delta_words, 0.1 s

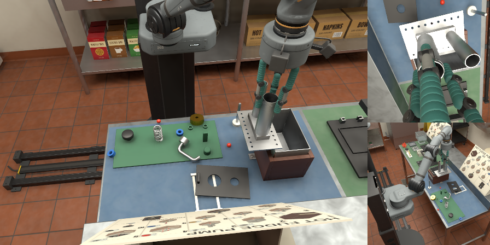R 200 502 506, 0 100 -1, -58 0 81, 39. Base. Camera 1571, -3 75 66, 100 3 0

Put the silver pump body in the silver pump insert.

R right 10 down 1 away 5 tipaway 0 close 19 B500500500
